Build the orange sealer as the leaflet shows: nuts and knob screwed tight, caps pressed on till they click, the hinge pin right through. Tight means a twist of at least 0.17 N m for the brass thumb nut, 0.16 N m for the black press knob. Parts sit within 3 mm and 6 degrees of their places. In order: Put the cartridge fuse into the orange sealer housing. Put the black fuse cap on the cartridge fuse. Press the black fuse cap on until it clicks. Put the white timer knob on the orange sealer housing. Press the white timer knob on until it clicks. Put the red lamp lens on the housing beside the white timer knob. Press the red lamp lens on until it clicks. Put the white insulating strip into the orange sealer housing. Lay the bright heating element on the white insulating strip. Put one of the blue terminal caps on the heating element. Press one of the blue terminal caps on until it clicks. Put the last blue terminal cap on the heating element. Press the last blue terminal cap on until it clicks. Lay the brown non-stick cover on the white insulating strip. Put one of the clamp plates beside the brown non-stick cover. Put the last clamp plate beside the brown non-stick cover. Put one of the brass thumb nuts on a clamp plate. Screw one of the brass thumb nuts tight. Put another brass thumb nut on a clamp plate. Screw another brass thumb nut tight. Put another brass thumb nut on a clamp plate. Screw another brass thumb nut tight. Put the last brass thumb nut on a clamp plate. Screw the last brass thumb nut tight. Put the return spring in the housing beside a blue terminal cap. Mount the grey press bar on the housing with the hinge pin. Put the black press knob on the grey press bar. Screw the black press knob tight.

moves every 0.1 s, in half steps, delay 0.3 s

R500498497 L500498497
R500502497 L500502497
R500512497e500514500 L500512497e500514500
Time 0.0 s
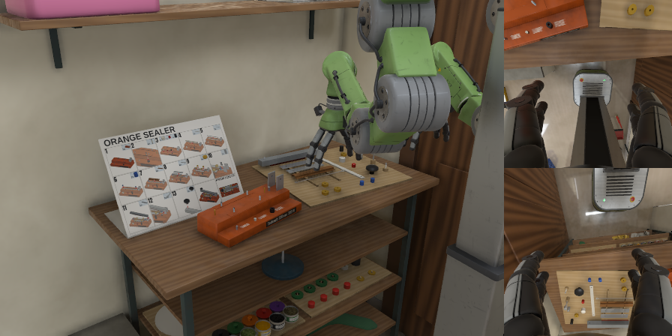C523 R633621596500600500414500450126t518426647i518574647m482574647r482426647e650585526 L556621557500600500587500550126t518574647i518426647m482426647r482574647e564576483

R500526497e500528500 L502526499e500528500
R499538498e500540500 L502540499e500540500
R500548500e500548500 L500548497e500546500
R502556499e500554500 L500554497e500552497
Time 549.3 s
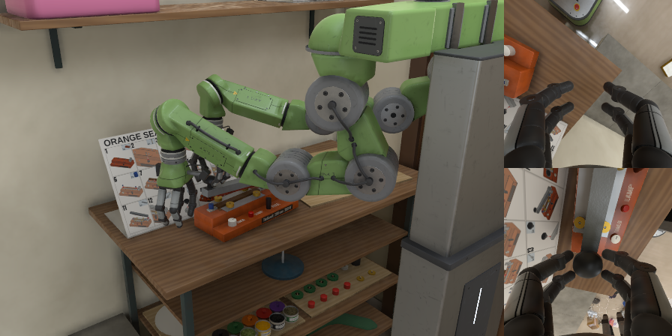C523 R468637562493600493587502451041t518471646i518529647m482529647r482471646e548585551 L452639510500600500467500406044t519530646i518471647m482470646r482530647e522601486

R503496500507378509500
R504498499507378509500
R504498499509378508500
R504500499510376510500
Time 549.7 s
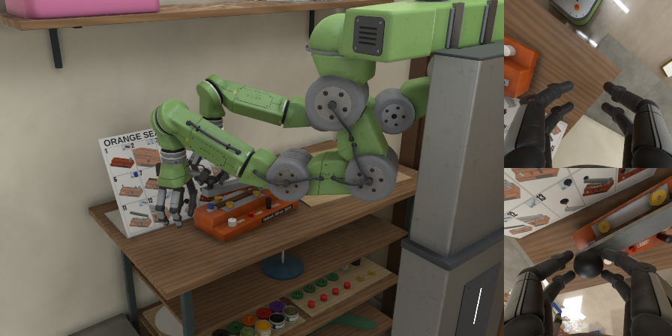C523 R468637562493600493593509537041t518471646i518529647m482529647r482471646e548583551 L452639510500600500467500406044t519530646i518471647m482470646r482530647e522601486

R504498499507376509500
R504498499509386508500
R503496500505428506500
R504498499501472502500
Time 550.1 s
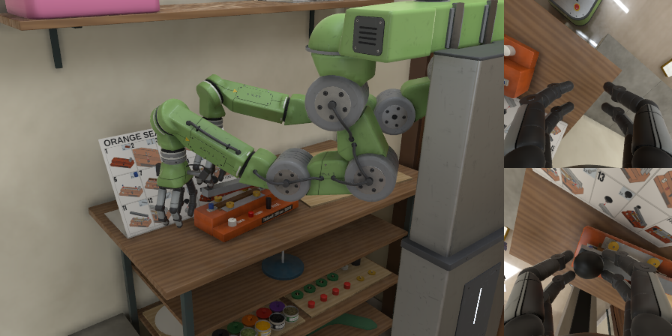C523 R468637562493600493529508595041t518471646i518529647m482529647r482471646e548580551 L452639510500600500467500406044t519530646i518471647m482470646r482530647e522601486

hold
R504498499500500500500
hold
Rt500502500i500497500m500497500r500502500
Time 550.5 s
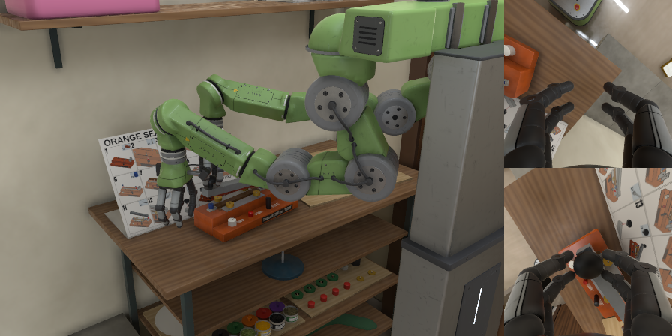C523 R468637562493599493475505597041t518471646i518529647m482529647r482471646e549578551 L452639510500600500467500406044t519530646i518471647m482470646r482530647e522601486

R503498500500504500500t500504500i500495500m500495500r500505500
R503498500500506500500t500504500m500494500
R504498499500506500500t500504500i500495500m500495500r500505500
R504500499499514498500t500504500i500495500m500499500r500501500
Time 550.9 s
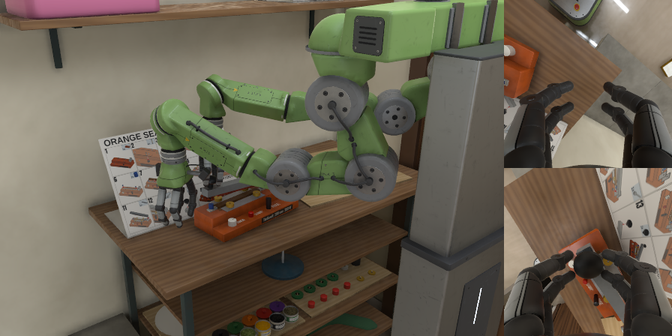C523 R468637562493600493475505597041t518472646i518528647m482528647r482471646e549578551 L452639510500600500467500406044t519530646i518471647m482470646r482530647e522601486

R503500498498554497500t500501500i500495500r500499500
R503498498493596495500t500503499i500495499m500493498r500505499
R504498499491616492500t500506498i500491497m500487496r500511497
R503498500491620492500t500510497i500486495m500481494r500517495
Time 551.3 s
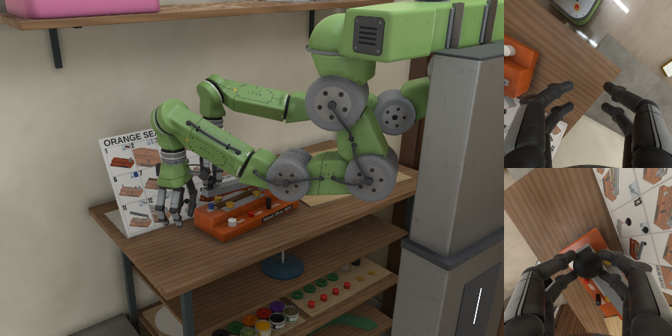C523 R468637562493600493481505598032t518476647i518523647m482525647r482475647e549578551 L452639510500600500467500406044t519530646i518471647m482470646r482530647e522601486

R503498500491622492500m500483494
R503498498491624492500
R503498498491624492500
R503498498491622492500
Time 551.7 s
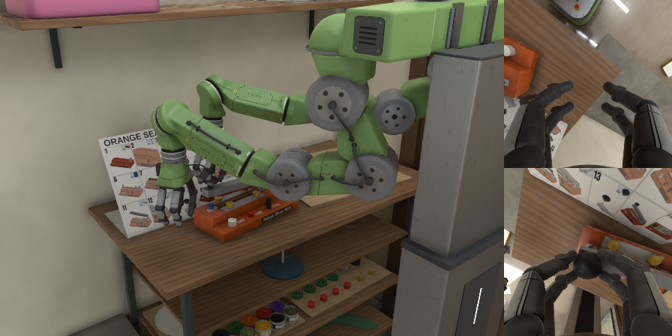C523 R468637562493600493554509584028t518477646i518521646m482523647r482476646e548581551 L452639510500600500467500406044t519530646i518471647m482470646r482530647e522601486

R503498498491622492500m500484495
R502496499491622492500
R502496499493622491500
R502498499493622491500
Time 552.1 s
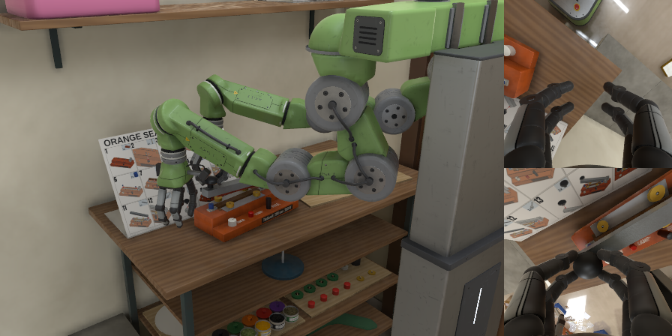C523 R468637562493599493599508511027t518478646i518521646m482523647r482476646e548585551 L452639510500600500467500406044t519530646i518471647m482470646r482530647e522601486

R503498498491622492500
R503498498491622492500
R503498498491624492500
R502498499491622492500
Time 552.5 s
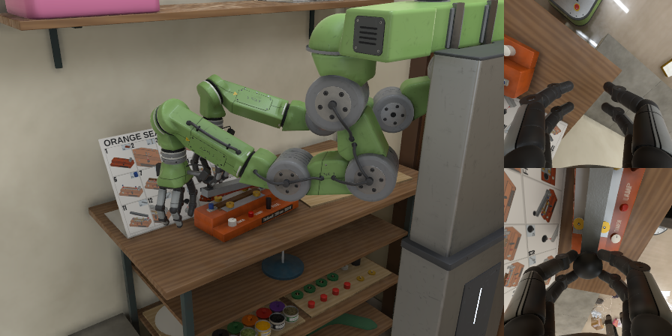C523 R468637562493600493572500430027t518478646i518521646m482523647r482476646e548587551 L452639510500600500467500406044t519530646i518471647m482470646r482530647e522601486

R503498498491622492500
R503498498491622492500
R503498498491622492500
R503498500491622492500
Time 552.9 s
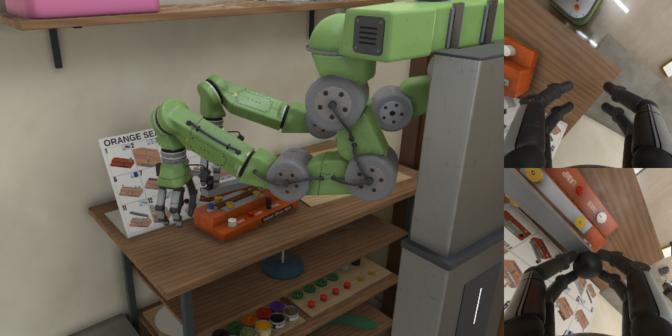C523 R468637562493600493492493401027t518478646i518521646m482523647r482476646e547588551 L452639510500600500467500406044t519530646i518471647m482470646r482530647e522601486

R503498500491622492500
R503498500491624492500
R504498499491624492500
R504498499492622493500
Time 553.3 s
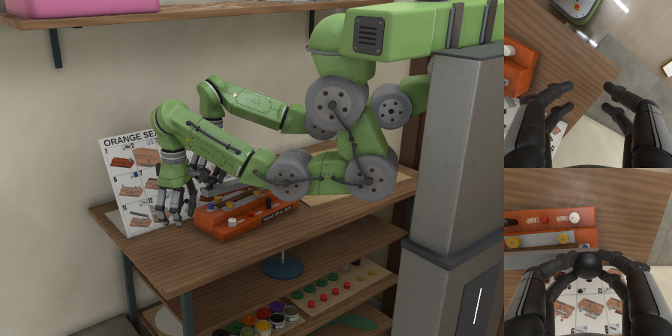C523 R468637562493600493418491443027t518478646i518521646m482523647r482476646e547589551 L452639510500600500467500406044t519530646i518471647m482470646r482530647e522601486

R504498499492622493500
R504500499492614493500
R504498499493574495500
R504498499497530500500
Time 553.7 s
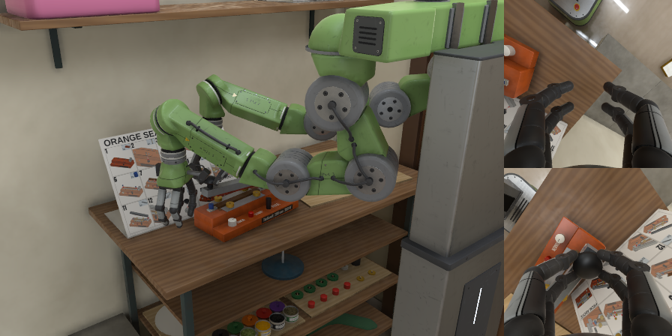C523 R468637562493600493404495528027t518478646i518521646m482523647r482476646e547590551 L452639510500600500467500406044t519530646i518471647m482470646r482530647e522601486

hold
hold
hold
R503498500500498500500t500506498i500490497m500488496r500512496
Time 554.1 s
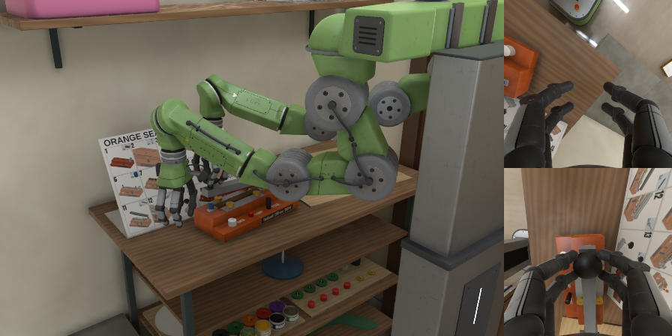C523 R468637562493600493433500574027t518478646i518521646m482523647r482476646e547590551 L452639510500600500467500406044t519530646i518471647m482470646r482530647e522601486

R503498500500496500500t500502499i500497499m500496499r500504499
Rt500499500i500501500m500501500r500499500
R504498499501488502500t500499500i500501500r500499500
R504498499504448505500t500498500i500502500m500502500r500499500
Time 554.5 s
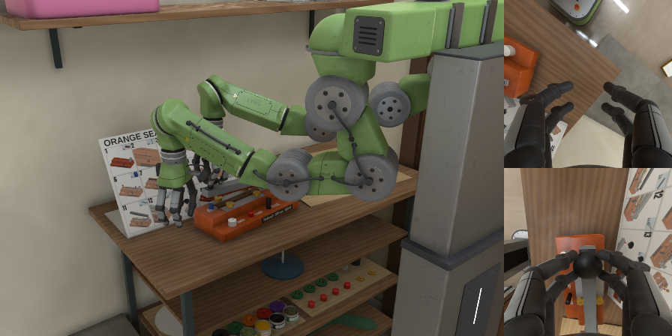C523 R468637562493600493433500574027t519478646i518521646m482523647r482476646e547590551 L452639510500600500467500406044t519530646i518471647m482470646r482530647e522601486

R504498499508404507500t500497500i500502500m500502500r500498500
R503498500509382508500t500496500i500504500m500504500r500496500
R504498499509378508500
R504498499509378508500i500504500r500498500
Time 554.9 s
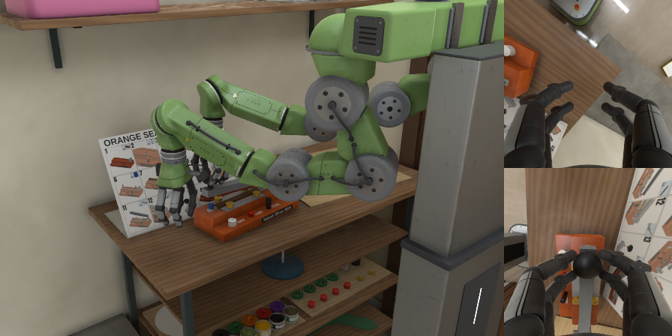C523 R468637562493600493422499562031t519476646i518523646m482525647r482474647e547590551 L452639510500600500467500406044t519530646i518471647m482470646r482530647e522601486

R504500499509378508500t500499500
R503498500509378508500r500501500
R504498499509378508500t500499500
R504498499509376508500
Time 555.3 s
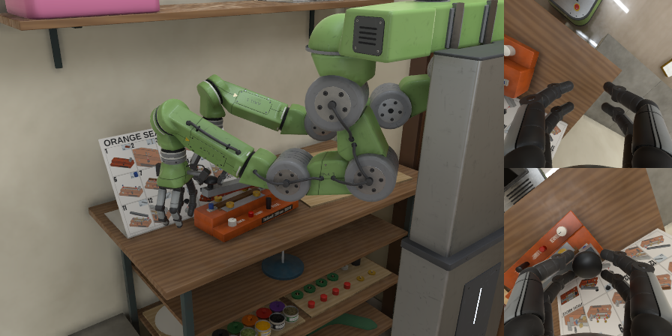C523 R468637562493600493402492481038t519472646i518527647m482528647r482470647e547590551 L452639510500600500467500406044t519530646i518471647m482470646r482530647e522601486

R504498499509376508500
R504498499509378508500
R504498499509378508500
R504498499509378508500
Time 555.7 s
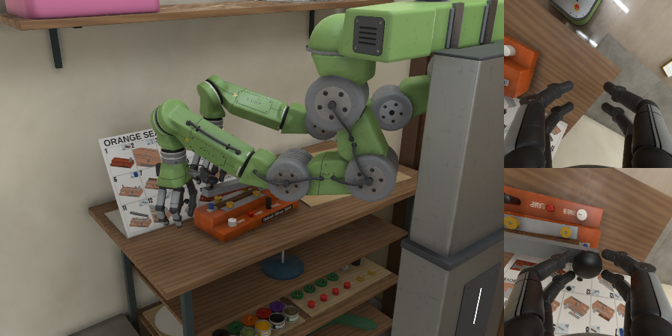C523 R468637562493600493454491412041t519472646i518528647m482529647r482471647e547589551 L452639510500600500467500406044t519530646i518471647m482470646r482530647e522601486

R503498500509378508500
R503498500509378508500
R503496500507378509500
R504498499507376509500
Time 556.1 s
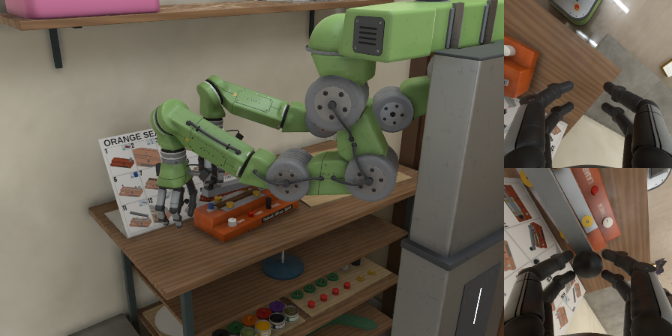C523 R468637562493600493539497408041t519471646i518529647m482529647r482471647e548587551 L452639510500600500467500406044t519530646i518471647m482470646r482530647e522601486

R504498499509376508500
R504498499510378510500
R503496498509378511500
R504500499509378508500
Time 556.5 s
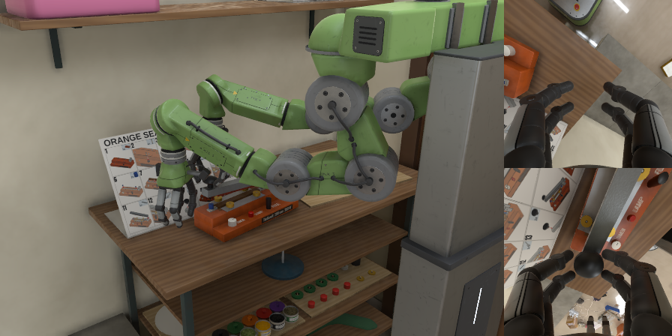C523 R468637562493599493596505472041t519471646i518529647m482529647r482471647e548585551 L452639510500600500467500406044t519530646i518471647m482470646r482530647e522601486

R503498500509378508500
R504498499509378508500
R503498500507376509500
R504500499509376508500
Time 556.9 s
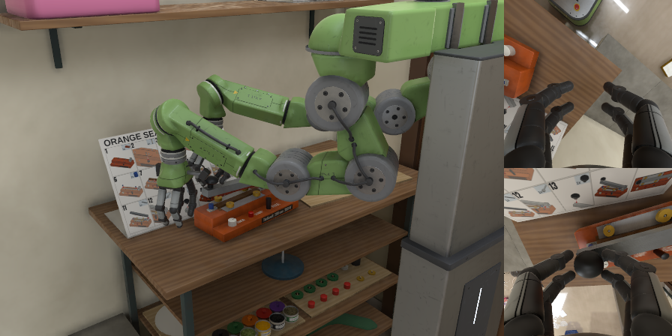C523 R468637562493600493582510556041t519471646i518529647m482529647r482471647e548583551 L452639510500600500467500406044t519530646i518471647m482470646r482530647e522601486

R504498499509386508500
R504496499505426506500
hold
hold
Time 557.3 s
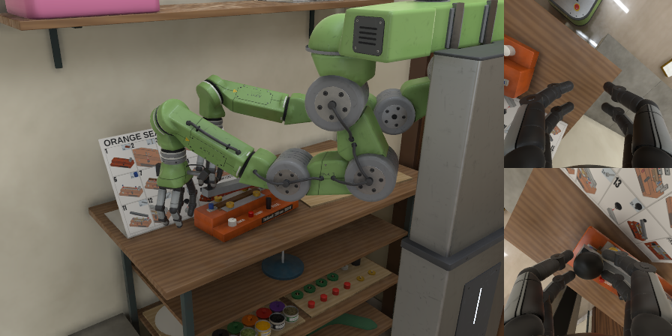C523 R468637562493600493508507599041t519471646i518529647m482529647r482471647e548579551 L452639510500600500467500406044t519530646i518471647m482470646r482530647e522601486

R504500499
hold
hold
hold
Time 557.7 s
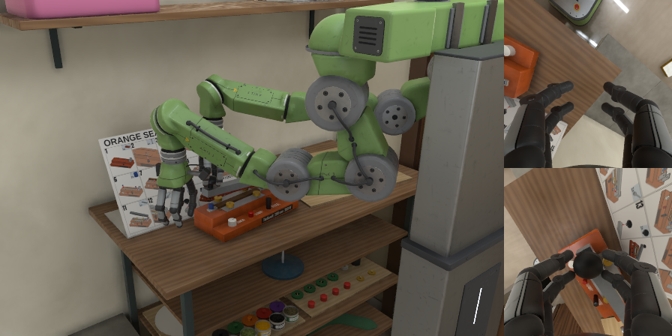C523 R468637562493600493475505597041t519471646i518529647m482529647r482471647e549578551 L452639510500600500467500406044t519530646i518471647m482470646r482530647e522601486

R506498498
hold
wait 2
R503498500500502500500t500502501i500497500m500497500r500503500
R503498500500506500500t500504501i500495500m500495500r500505500
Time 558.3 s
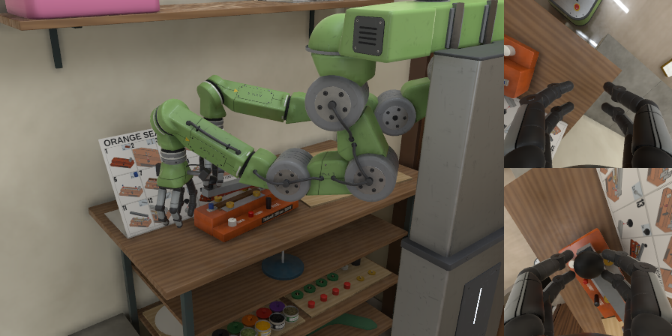C523 R468637562493600493475505597041t519471646i518529647m482529647r482471647e549578551 L452639510500600500467500406044t519530646i518471647m482470646r482530647e522601486

R504498499500506500500t500504500m500495500r500505500
R504498499499514498500t500506500i500495500m500495500r500505500
R504498499495554497500t500506500i500499500m500498500r500505500
R503498500493596495500t500501500r500501500
R504500499492616493500t500503499i500493498m500492498r500507498
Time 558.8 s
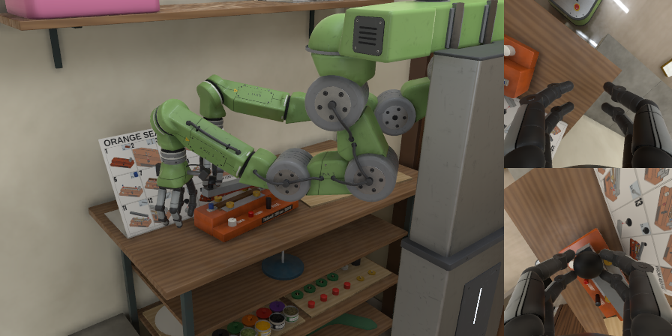C523 R468637562493600493478505597034t519475647i518525647m482525647r482475647e549578551 L452639510500600500467500406044t519530646i518471647m482470646r482530647e522601486

R504498499491622492500t500507497i500486496m500486496r500512496
R504498499491622492500t500510496i500483494m500482494r500516494
R503498500491622492500i500485495
R503498498491622492500m500485495r500515495
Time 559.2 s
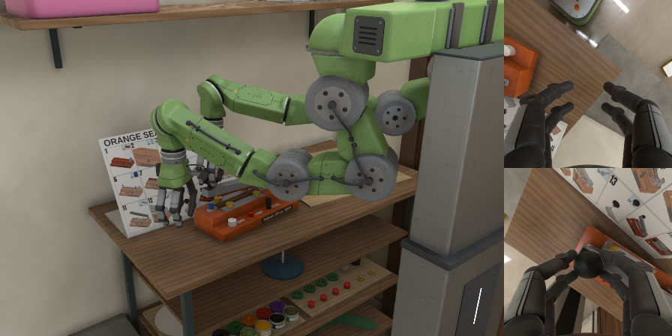C523 R468637562493599493534509593032t519477647i518524647m482525647r482476647e549581551 L452639510500600500467500406044t519530646i518471647m482470646r482530647e522601486

R502498499491622492500
R503498498491622492500
R504498499491622492500
R504498499491622492500
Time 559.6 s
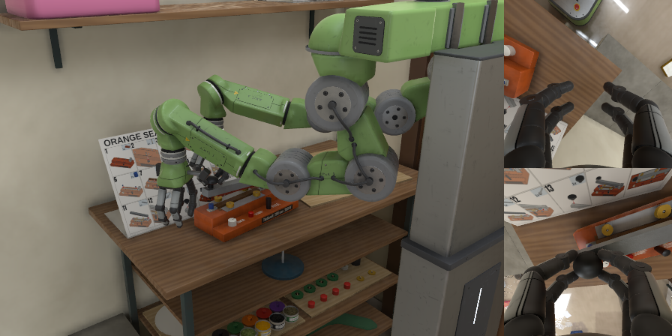C523 R468637562493599493594509532028t519478646i518522646m482523646r482477646e548584551 L452639510500600500467500406044t519530646i518471647m482470646r482530647e522601486

R503498498491622492500
R502498499491622492500
R503498500491622492500
R504498499491622492500
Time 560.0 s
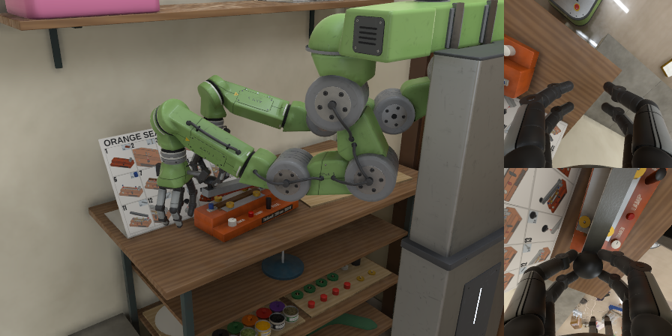C523 R468637562493599493585503448028t519478646i518522646m482523646r482477646e548587551 L452639510500600500467500406044t519530646i518471647m482470646r482530647e522601486

R504498499491622492500
R503498498491624492500
R504498499491622492500
R504498499491622492500
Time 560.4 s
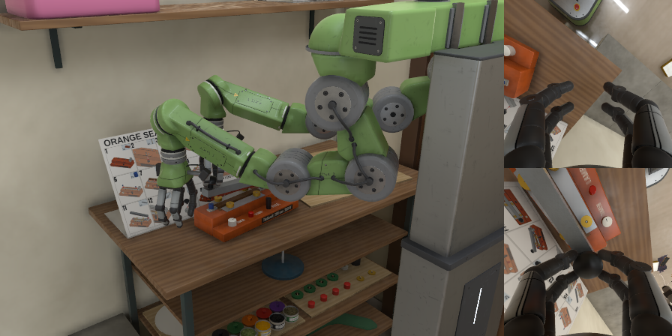C523 R468637562493600493514495401028t519478646i518522646m482523646r482477646e548589551 L452639510500600500467500406044t519530646i518471647m482470646r482530647e522601486

R503498500491622492500
R503498500491622492500
R504498499491622492500
R504498499491622492500
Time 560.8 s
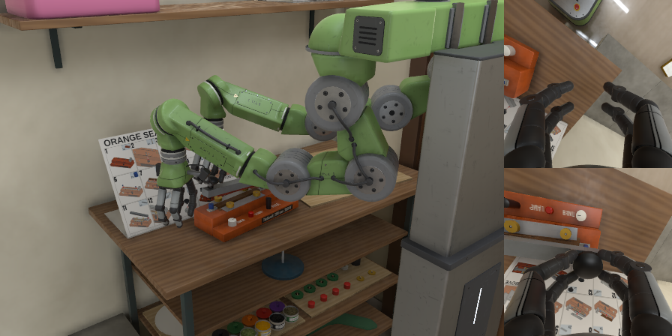C523 R468637562493600494432491427028t519478646i518522646m482523646r482477646e547590551 L452639510500600500467500406044t519530646i518471647m482470646r482530647e522601486

R504498499491622492500
R504498499492624493500
R503498500492616493500
R503500498495574497500
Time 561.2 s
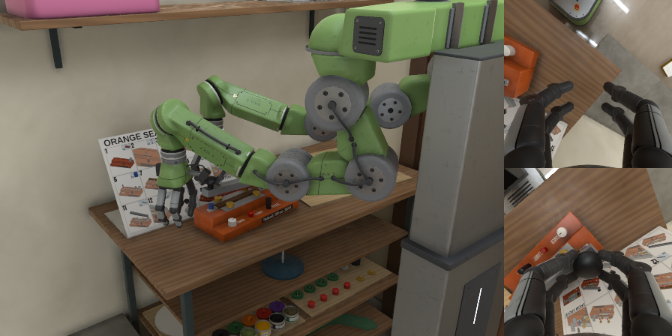C523 R468637562493600493400494506028t519478646i518522646m482523646r482477646e547590551 L452639510500600500467500406044t519530646i518471647m482470646r482530647e522601486

R503498500497528500500
R504498499
R504496499500500500500
hold
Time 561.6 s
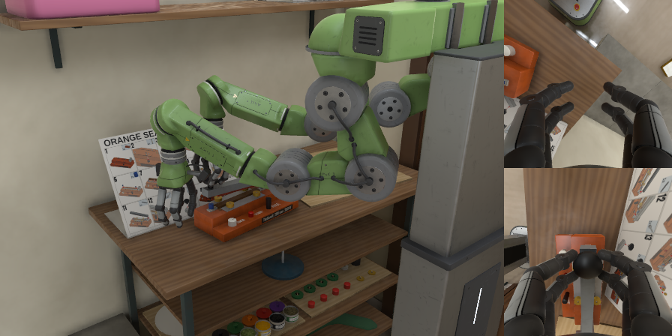C523 R468637562493600493431500573028t519478646i518522646m482523646r482477646e547591551 L452639510500600500467500406044t519530646i518471647m482470646r482530647e522601486

Rt499507498i500489497m500489497r500511497
R503498500500498500500t500502499i500496499m500496499r500504499
R503498500500496500500t500499500i500501500m500501500r500499500
R504498499501494502500t500499500i500501500m500501500r500499500
